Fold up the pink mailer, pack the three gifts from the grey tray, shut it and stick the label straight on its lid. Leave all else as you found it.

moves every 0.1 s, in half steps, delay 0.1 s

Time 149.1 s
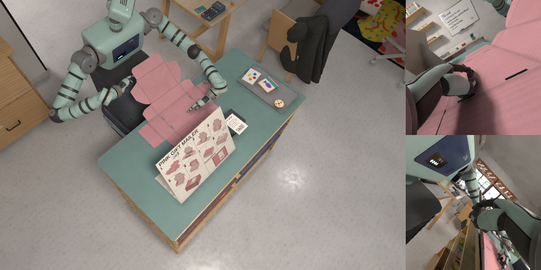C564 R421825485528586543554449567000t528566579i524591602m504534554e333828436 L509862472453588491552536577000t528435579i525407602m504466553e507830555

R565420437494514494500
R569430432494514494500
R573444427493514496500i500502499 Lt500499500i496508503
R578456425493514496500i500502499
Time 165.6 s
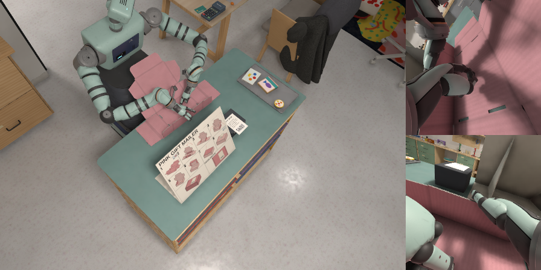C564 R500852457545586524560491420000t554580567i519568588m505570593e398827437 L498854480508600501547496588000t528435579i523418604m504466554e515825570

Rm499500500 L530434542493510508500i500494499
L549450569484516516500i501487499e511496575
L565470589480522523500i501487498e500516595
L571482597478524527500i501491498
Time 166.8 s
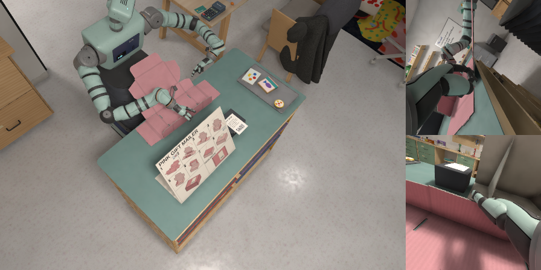C564 R500852457546586524560491420000t554580567i519568588m504571593e397827437 L514855529484588456568542560000t528435579i524408602m504466554e504833619

L467496447496498499500
L490466435513506506500
L508448437523510512500
L504450432527508513500
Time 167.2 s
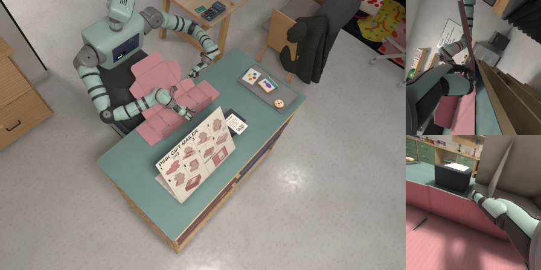C564 R500852457546586524560491420000t554580567i519568588m505571593e397827437 L509852518483588457569542559000t528435579i525408602m504466554e502840614

Rm499499500 L489466425527504513500
L468486430518500510500
L454502441509498505500i499497499
L453516457505496504500
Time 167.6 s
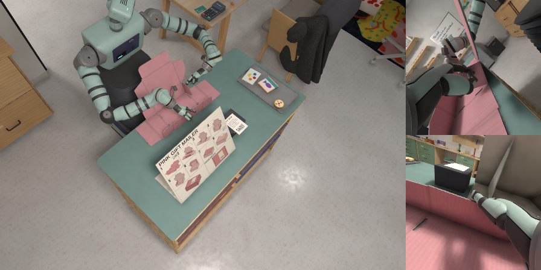C564 R500852457546586524560491420000t554580567i519568588m504570594e397827437 L505847504474592472567538564000t528435579i524410603m504466554e513831597

L458524473i500496498
L463526484
L470524488
Rm500501500 L484514492
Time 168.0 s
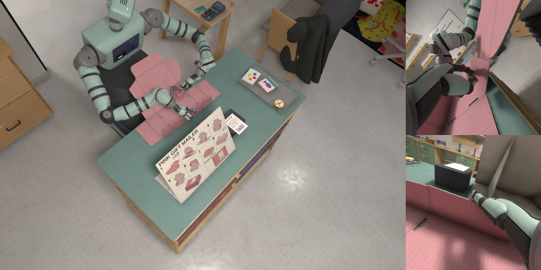C564 R500852457545586524560491420000t554580567i519568588m504570594e397827437 L496852498473593473565538565000t528435579i524407601m504466554e511836592

L496502494
L512488489501498498500
Rm501500500 L525478481
L536468474503496497500
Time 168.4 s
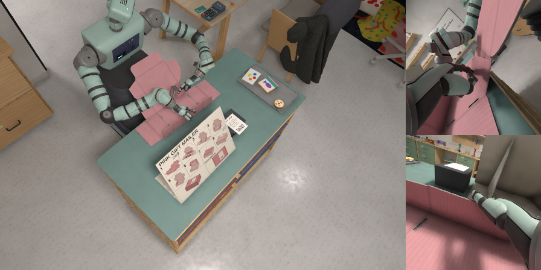C564 R500852457545586524560491420000t554580567i519568588m504571593e397827437 L497852496474593473565537566000t528435579i524406601m504466554e511836591

L544460468503492497500i500500501
L551452468503486497500i500501501
L551446475506482496500i500502501
Rm500500499 L544450483506482496500
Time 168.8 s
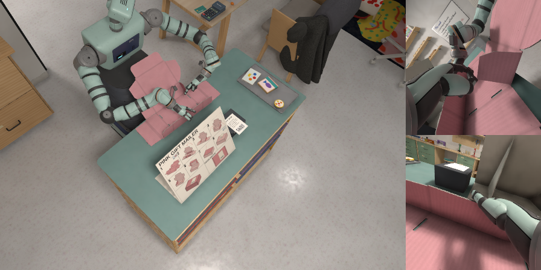C564 R500852457545586524560491420000t554580567i519568588m505571593e397827437 L507843490478594474561534572000t528435579i524406602m504466554e514830584

L531462489503484497500
Rm499500500 L516480495
L505492497
hold
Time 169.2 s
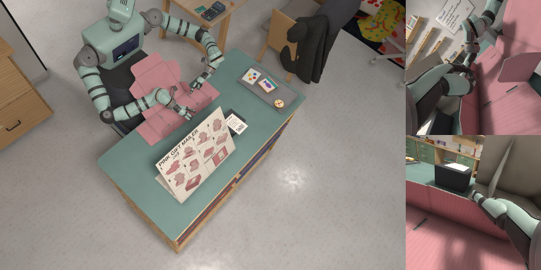C564 R500852457545586524560491420000t554580567i519568588m504571593e397827437 L513836488482595474555531578000t528435579i524408602m504466554e517823582

hold
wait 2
L501500498
L501502496
hold
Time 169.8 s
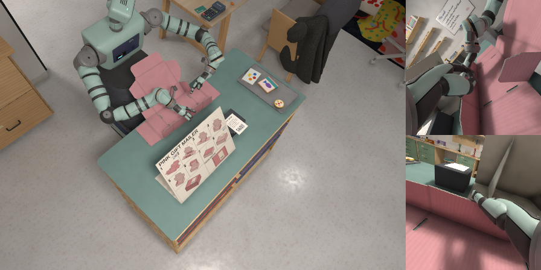C564 R500852457545586524560491420000t554580567i519568588m504571593e397827437 L513836488482595474555532577000t528435579i524408602m504466554e517823582

Rm501500500
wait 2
L523498499501496498500
L551498498503494499500
L582498496503492499500
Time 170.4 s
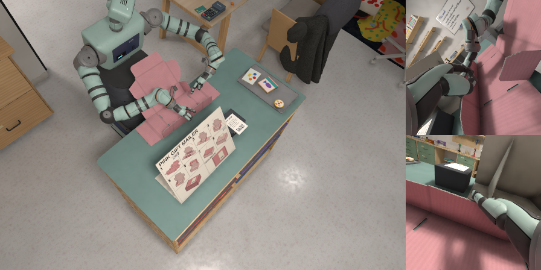C564 R500852457546586524560491420000t554580567i519568588m505571593e397827437 L515837488482595474554531578000t528435579i524408602m504466554e517823582

L604498492503488497500
Rm499500500 L611504484506486496500
L602514477508488494500
L562534479513492492500
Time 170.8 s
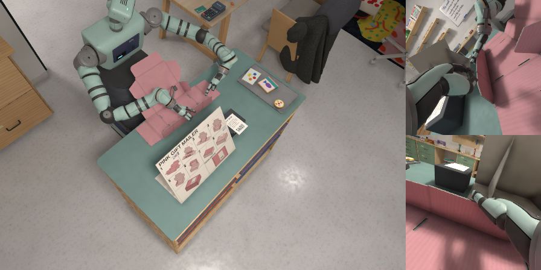C564 R500852457546586524560491420000t554580567i519568588m504571593e397827437 L537837487485596476548528583000t528435579i524408602m504466554e518818574

L517550487514498490500
L478540516509504491500
L452522543506510496500
L434512541503514499500
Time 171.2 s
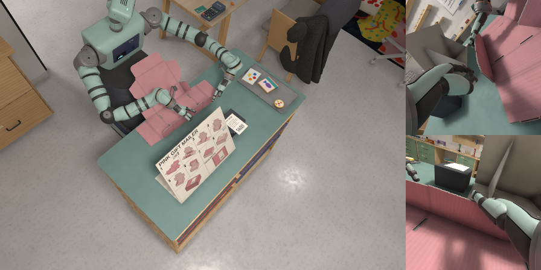C564 R500852457545586524560491420000t554580567i519568588m504571593e397827437 L542846486491598484548519585000t528435579i524408602m504466554e517817569

L421508522500516500500
Rm501500500 L420504494500512500500
L426502469
L438500452502496501500i503497499
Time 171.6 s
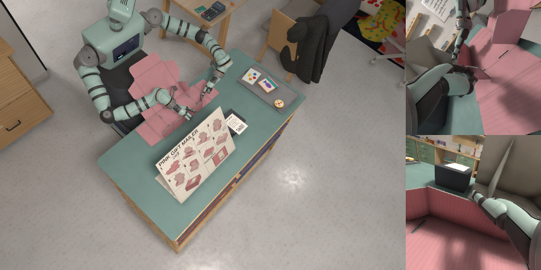C564 R500852457545586524560491420000t554580567i519568588m504571593e397827437 L527848491491598485556518581000t528435579i522410603m504466554e517823579

L454498447501486503500
L472496451499480502500i502496498
L482496458498482499500
L491496476498488499500i501496498
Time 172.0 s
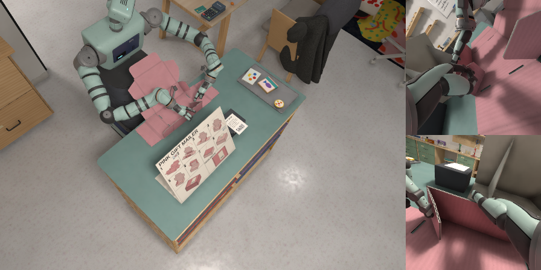C564 R500852457545586524560491420000t554580567i519568588m505571593e397827437 L517848481491598485549517585000t528435579i525409602m504466554e516824574

Rm499500501 L497496495497496501500i500497499
L497490520487508508500
L496480543478516514500i499499500
L508462566489506507500i499500500
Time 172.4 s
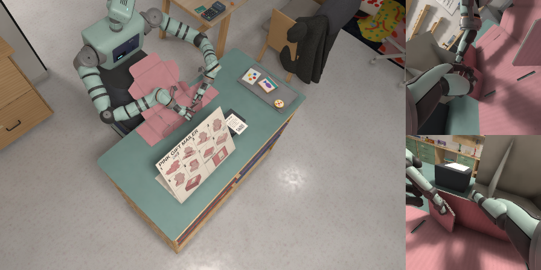C564 R500852457545586524560491420000t554580567i519568588m504571594e397827437 L515847479489597480547522586000t528435579i526406601m504466554e515826575

Rm500500499 L523450583505488497500i499501500
L543466592515466494500i499502501
L560488598518448496500
L569506597518438496500
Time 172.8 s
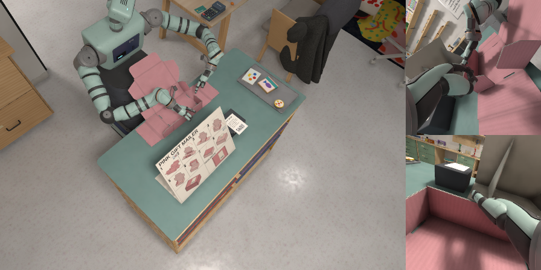C564 R500852457545586525560491420000t554580567i519568588m504571593e397827437 L520839496491597479538523589000t528435579i524407601m504466554e517821593

L569518590518434497500
Rm501500500 L560536579513434498500
L550550565511436499500
L535548547506446500500
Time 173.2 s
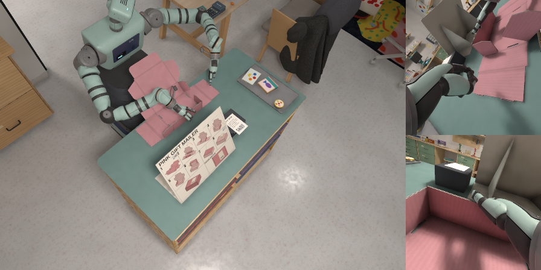C564 R500852457545586525560491420000t554580567i519568588m504571593e397827437 L535843517501599489491511599000t528435579i524407602m504466554e514812614

L523538533504460501500
L511520516502478501500
L503506503
hold
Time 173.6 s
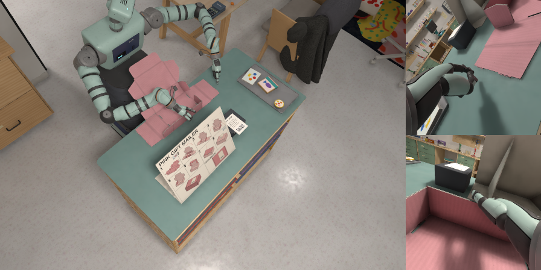C564 R500852457545586524560491420000t554580567i519568588m505571593e397827437 L541852525503600493462508592000t528435579i524407602m504466554e512810621

Rm499500500
L496500499
L488514498502498501500
L479526499502496501500
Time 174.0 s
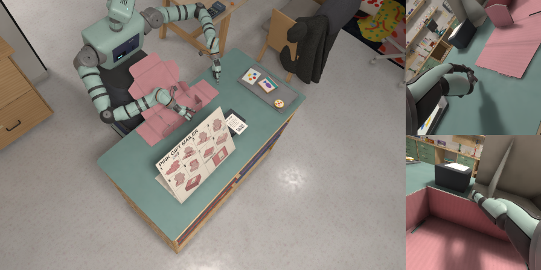C564 R500852457545586524560491420000t554580567i519568588m504571593e397827437 L541852525503600493461508592000t528435579i524407602m504466554e512810621

L477524494500496500500
L477514488
L478506484
L484500486
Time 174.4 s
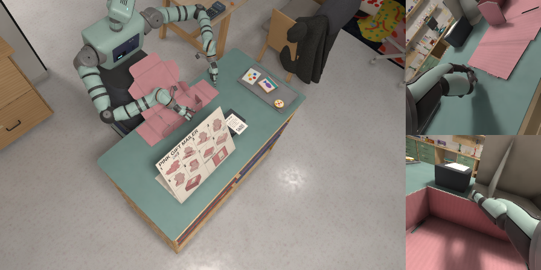C564 R500852457545586524560491420000t554580567i519568588m504571593e397827437 L536857524503600493459507591000t528435579i524407602m504466554e511813621

Rm501500500 L489498490
L496500494499500502500
L499502497495502515500
L501504498489504528500i503499499
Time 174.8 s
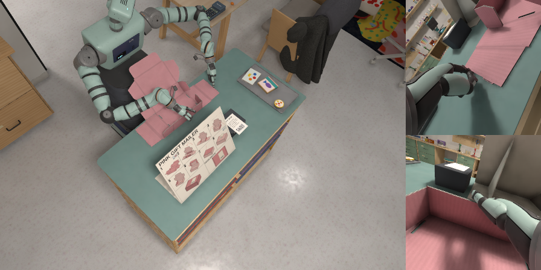C564 R500852457545586524560491420000t554580567i519568588m504571593e397827437 L534857523503600493459507591000t528435579i522409602m504466554e511814619

Rm500500501 L501504498487504534500
L499502497487502534500i504499499
L497500495487504534500
Rm499499500 L497500495484504535500
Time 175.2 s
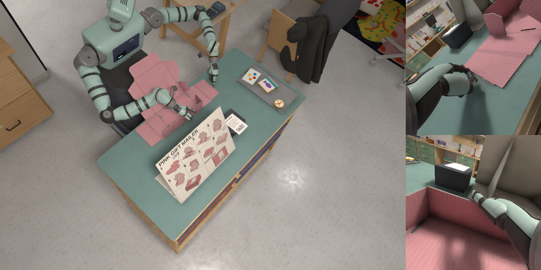C564 R500852457545586524560491420000t554580567i519568588m505571594e397827437 L534858523480597484458507591000t528435579i521408602m504466554e511815620

L496498494484504535500
L494494494485506533500i506498500
Rm500500499 L492490491485506533500i507498500
L491488491485506533500i508497499
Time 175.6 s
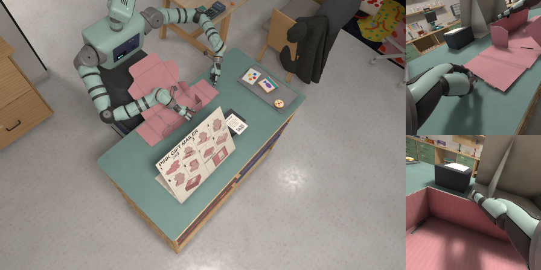C564 R500852457545586524560491420000t554580567i519568588m504570594e397827437 L533857522457586473458507590000t528435579i519410602m504466554e510820620

L491484489485508527500i509495498
L490482486486512516500i509495498
L489478484487520502500i510494498
Rm500501500 L488476479487526489500i510494498
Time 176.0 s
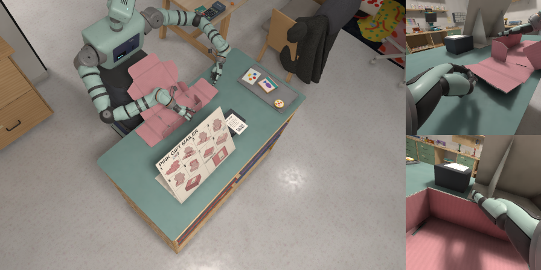C564 R500851457546585525560491420000t554580567i519568588m504570593e397827436 L533853521441573465459510591000t528435579i521411603m504466554e509825617

L487478475487530483500i509495497
L488480473485530480500i506498498
L491480476485530480500
L492480478485530480500i502501500
